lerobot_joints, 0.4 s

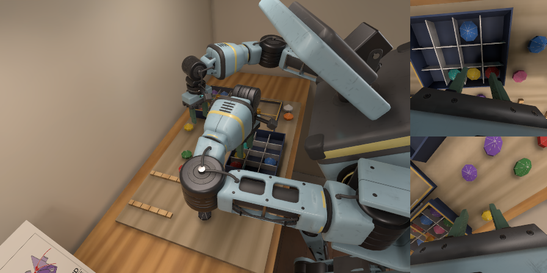R joints 132 20 -96 71 -80 91 -104, 612 -118 99, 1 0 -100, 42 91 1, 49. L joints 124 13 -84 110 95 -95 81, 396 -9 82, 0 -1 -100, 28 96 -1, 49. Torso joints 346. Base. Camera 231 608 693, 34 -68 -65, -92 -38 -9
{"right_j1.pos": 131.9, "right_j2.pos": 19.9, "right_j3.pos": -95.5, "right_j4.pos": 71.0, "right_j5.pos": -80.3, "right_j6.pos": 91.0, "right_j7.pos": -104.3, "right_grip.pos": 44, "left_j1.pos": 124.2, "left_j2.pos": 13.1, "left_j3.pos": -83.7, "left_j4.pos": 109.9, "left_j5.pos": 95.1, "left_j6.pos": -95.3, "left_j7.pos": 80.7, "left_grip.pos": 45, "t1.pos": 346.1, "forward.pos": 0.0, "left.pos": 0.0, "turn_left.pos": 0.0}

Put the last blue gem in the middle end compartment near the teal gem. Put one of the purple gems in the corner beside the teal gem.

{"right_j1.pos": 132.3, "right_j2.pos": 22.6, "right_j3.pos": -97.1, "right_j4.pos": 83.8, "right_j5.pos": -79.8, "right_j6.pos": 88.0, "right_j7.pos": -88.0, "right_grip.pos": 44, "left_j1.pos": 123.0, "left_j2.pos": 25.6, "left_j3.pos": -81.9, "left_j4.pos": 123.4, "left_j5.pos": 96.6, "left_j6.pos": -96.1, "left_j7.pos": 64.4, "left_grip.pos": 45, "t1.pos": 347.3, "forward.pos": 0.0, "left.pos": -0.1, "turn_left.pos": 0.0}
